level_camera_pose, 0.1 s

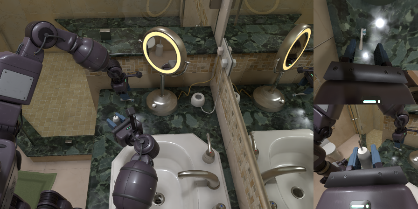R -147 780 569, -70 14 71, 71 -1 70, 28. L -150 1014 916, 26 97 0, -2 0 -100, 49. Camera 1087, 1 77 64, 100 -1 0
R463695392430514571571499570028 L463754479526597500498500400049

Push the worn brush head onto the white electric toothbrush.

R463695392431514571571499570000 L462754480525597501500501400049
